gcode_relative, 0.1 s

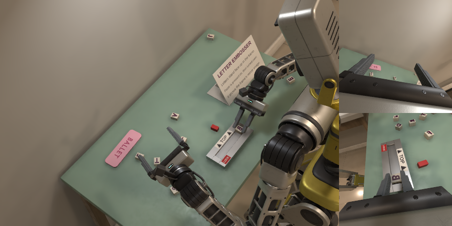R 301 35 45, 1 73 -68, 100 -1 0, 27. L 380 380 300, 93 -35 -11, -28 -87 41, 110. Base. Camera -185 870 1445, 42 -42 -80, -79 -61 -9

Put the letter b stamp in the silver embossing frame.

T1 G91 G1 X0.0 Y0.2 Z-1.4 A0.0 B0.0 C0.0 S22.0
